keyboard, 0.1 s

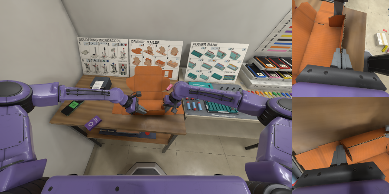R 130 589 358, -25 97 0, -97 -25 3, 0. L -13 567 332, 67 74 -1, -3 1 -100, 7. Base. Head 0 52. Camera 1437, 0 78 62, 100 0 0

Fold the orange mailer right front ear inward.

R> a10 s8 L> x7
